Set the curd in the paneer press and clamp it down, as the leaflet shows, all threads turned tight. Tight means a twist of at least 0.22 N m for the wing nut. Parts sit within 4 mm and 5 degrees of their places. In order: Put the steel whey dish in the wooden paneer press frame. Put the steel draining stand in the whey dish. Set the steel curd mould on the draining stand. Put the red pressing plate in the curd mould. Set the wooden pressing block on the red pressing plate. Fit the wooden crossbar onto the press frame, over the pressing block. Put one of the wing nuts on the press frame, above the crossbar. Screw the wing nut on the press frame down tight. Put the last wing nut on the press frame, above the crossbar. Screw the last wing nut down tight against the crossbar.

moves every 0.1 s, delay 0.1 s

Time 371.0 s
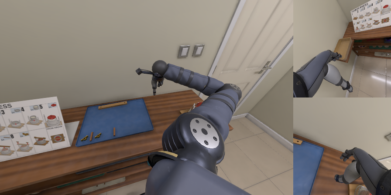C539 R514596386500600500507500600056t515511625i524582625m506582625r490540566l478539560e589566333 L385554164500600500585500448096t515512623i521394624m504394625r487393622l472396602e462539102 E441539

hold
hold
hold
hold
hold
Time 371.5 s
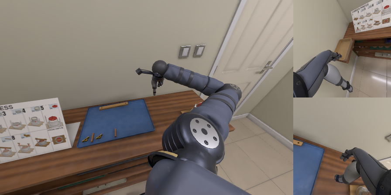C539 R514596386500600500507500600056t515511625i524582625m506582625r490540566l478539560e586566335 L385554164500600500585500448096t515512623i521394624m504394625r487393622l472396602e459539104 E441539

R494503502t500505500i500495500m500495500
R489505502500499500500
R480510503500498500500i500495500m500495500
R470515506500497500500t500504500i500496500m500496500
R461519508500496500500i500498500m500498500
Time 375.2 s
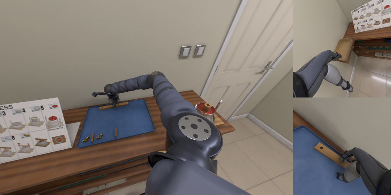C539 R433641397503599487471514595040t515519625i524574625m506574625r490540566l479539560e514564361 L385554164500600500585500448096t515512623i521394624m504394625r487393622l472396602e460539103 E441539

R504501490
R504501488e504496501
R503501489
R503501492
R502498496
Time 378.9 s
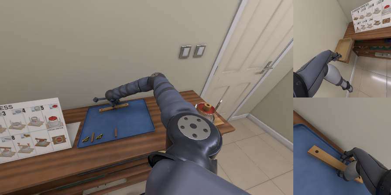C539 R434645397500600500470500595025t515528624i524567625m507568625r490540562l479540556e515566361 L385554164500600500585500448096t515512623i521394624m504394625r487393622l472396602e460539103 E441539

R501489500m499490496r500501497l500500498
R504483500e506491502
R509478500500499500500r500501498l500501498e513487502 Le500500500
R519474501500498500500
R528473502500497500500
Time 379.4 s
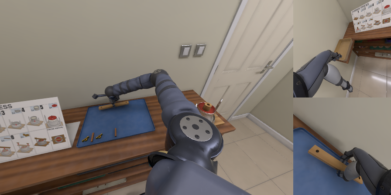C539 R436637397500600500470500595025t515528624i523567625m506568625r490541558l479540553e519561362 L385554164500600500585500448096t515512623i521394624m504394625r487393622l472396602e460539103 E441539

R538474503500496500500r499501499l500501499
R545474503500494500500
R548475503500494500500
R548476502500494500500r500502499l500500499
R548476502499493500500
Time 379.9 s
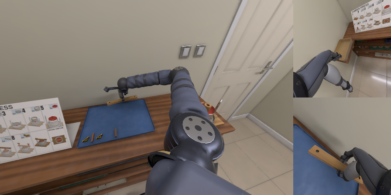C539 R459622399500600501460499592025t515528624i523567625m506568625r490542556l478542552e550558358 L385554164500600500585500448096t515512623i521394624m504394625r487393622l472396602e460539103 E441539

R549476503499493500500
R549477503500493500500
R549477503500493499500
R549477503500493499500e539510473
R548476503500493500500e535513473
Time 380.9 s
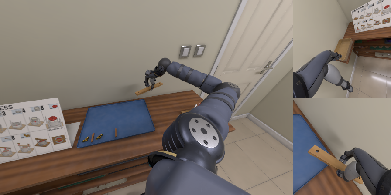C539 R509599401500600501440499580025t515528624i523567625m506567625r490543556l478542551e587565335 L385554164500600500585500448096t515512623i521394624m504394625r487393622l472396602e460539103 E441539

R515493501
R507497500
Re500503500
hold
hold
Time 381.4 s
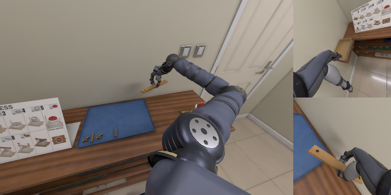C539 R516595402500600500439500579025t515528624i523567625m506567625r490543556l478542551e590566331 L385554164500600500585500448096t515512623i521394624m504394625r487393622l472396602e460539103 E441539

hold
hold
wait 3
B498500496
B495500485
B490500469
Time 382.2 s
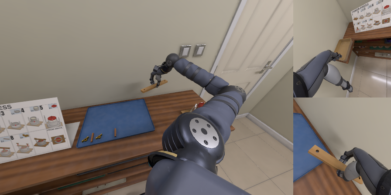C539 R516595402500600500439500579025t515528624i523567625m506568625r490543556l478542551e589566332 L385554164500600500585500448096t515512623i521394624m504394625r487393622l472396602e460539103 E441539

R503500499 L502499500 B484501453
R504500499 L502499500 B480501441
R504499499 L502499500 B478501435
B477501432
R500499500 B477501432
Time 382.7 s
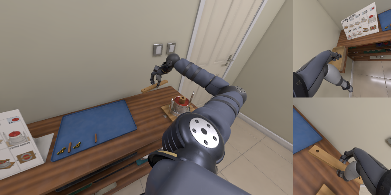C539 R517595401500600500439500579025t515528624i523567625m506567625r490543556l478542551e585567334 L385553165500600500585500448096t515512623i521394624m504394625r487393622l472396602e461539103 E441539

B478501437
B481501447
R499500499 B486501460
B492500476
R496500500 B497500491
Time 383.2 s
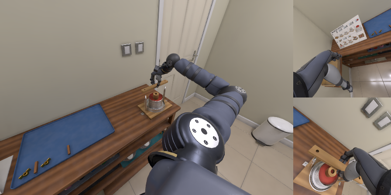C539 R517595402499600500439500579025t515528624i523567625m506567625r490543556l478542551e587567332 L385553165500600500585500448096t515512623i521394624m504394625r487393622l472396602e459539103 E441539

R495500501 L498501499
hold
hold
hold
hold
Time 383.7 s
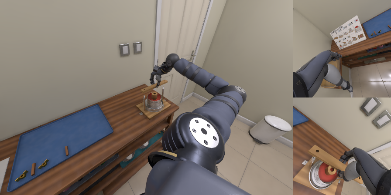C539 R516595402500600500439500579025t515528624i523567625m506567625r490543556l478542551e589566332 L385554164500600500585500448096t515512623i521394624m504394625r487393622l472396602e460539103 E441539

hold
hold
R498500502
R496501504
R492502508
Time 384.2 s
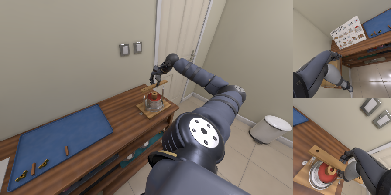C539 R516595402500600500439500579025t515528624i523567625m506567625r490543556l478542551e589566332 L385554164500600500585500448096t515512623i521394624m504394625r487393622l472396602e460539103 E441539

R489504511
R492508508
R497512503
R500510501
R500506500
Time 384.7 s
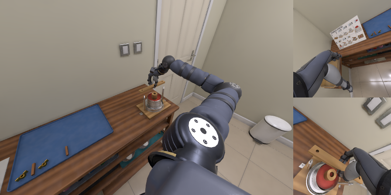C539 R512599406500600500439500579025t515528624i523567625m506567625r490543556l478542551e587565335 L385554164500600500585500448096t515512623i521394624m504394625r487393622l472396602e460539103 E441539

R500503500
Rt503520494i499489497m499490496
R500500500
hold
hold
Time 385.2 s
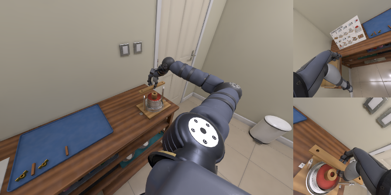C539 R512600406500600500439500579025t516528624i524567625m506567625r490543556l478542551e587565335 L385554164500600500585500448096t515512623i521394624m504394625r487393622l472396602e460539103 E441539

R501500498
R502500497
R503500496
R504501496
R504501496
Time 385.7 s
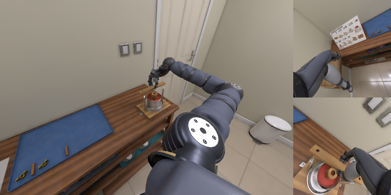C539 R513601405500600500439500579025t516528624i524567625m505567625r490543556l478542551e588565334 L385554164500600500585500448096t515512623i521394624m504394625r487393622l472396602e460539103 E441539

R504501496
R504500496t501520494
R504500496
R503501495
R502502497
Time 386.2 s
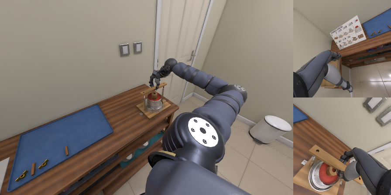C539 R516601402500600500439500579025t515528624i524567625m505567625r490543556l478542551e590565331 L385554164500600500585500448096t515512623i521394624m504394625r487393622l472396602e460539103 E441539

R501503499
R501505500
R500506500
R500505500e499505500
R500505500e499505500
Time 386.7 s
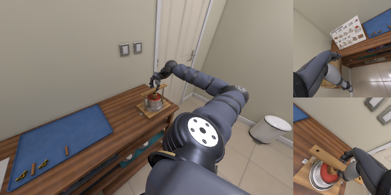C539 R516604402500600500439500579025t515528624i524567625m505567625r490543556l478542551e590566330 L385554164500600500585500448096t515512623i521394624m504394625r487393622l472396602e460539103 E441539

R500505500e501500499
R500506499e501499499
R500505499
R500505500
R500505500
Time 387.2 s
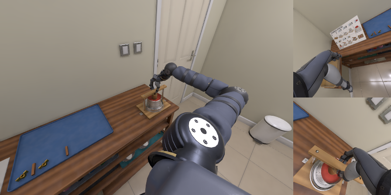C539 R516607402500600500439500579025t515528624i524567625m505567625r490543556l478542551e591567330 L385554164500600500585500448096t515512623i521394624m504394625r487393622l472396602e460539103 E441539

R500505500
R500506500
R500506500
R500505500
hold
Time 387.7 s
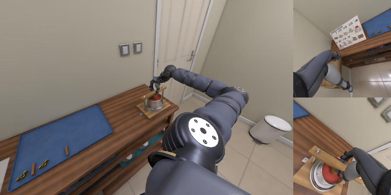C539 R516610402500600500439500579025t515528624i524567625m505567624r490543556l478542551e591567330 L385554164500600500585500448096t515512623i521394624m504394625r487393622l472396602e460539103 E441539

R500503500
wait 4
R500504500500499499500
hold
R500505500
hold
R501505501499500500500
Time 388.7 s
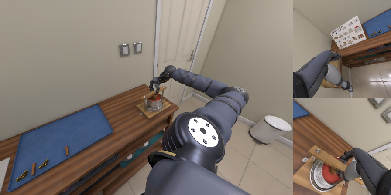C539 R516610402500600501438500579025t515527624i524567625m505567624r490543556l478542551e591567330 L385554164500600500585500448096t515512623i521394624m504394625r487393622l472396602e460539104 E441539

hold
hold
R500502500
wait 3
R501503500
R501504500
hold
R501505500
hold
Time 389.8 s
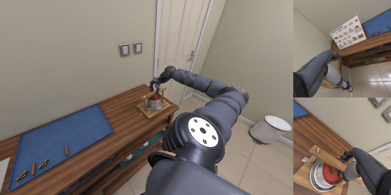C539 R516611402500600500438500578025t515527624i524567625m505567624r490543556l478542551e591567330 L385554164500600500585500448096t515512623i521394624m504394625r487393622l472396602e460539104 E441539

Rt501520494
hold
hold
R500501501500500500500
hold
hold
hold
R500500500
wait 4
Rt500510498i499494499m500495499
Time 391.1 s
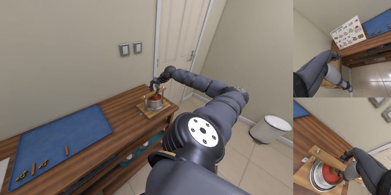C539 R516611402500600500438500579025t514527624i524567625m505567624r490543556l478542551e591567330 L385554164500600500585500448096t515512623i521394624m504394625r487393622l472396602e460539103 E441539

Rt501500500i500499500m500499500
Rt500499500i500502500m500501500
Rt500498500i500503500m500503500
Rt500497500i500504500m500504500
Rt500494500i500505500m500505500r500499502l500499501
Rt500495500i500503500r500498505l501497503
Ri500502500m501502500r500499504l501498505
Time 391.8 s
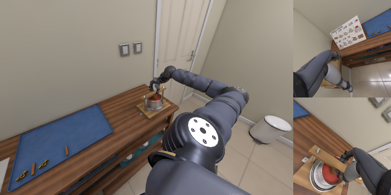C539 R516611402500600500438500579036t514521624i524573625m506573625r490543557l478541551e591567330 L385554164500600500585500448096t515512623i521394624m504394625r487393622l472396602e460539103 E441539

Rr500498506
Rr500499505
R500498500r500499504l500501503
R500494500
R496487496r500500502l500500502
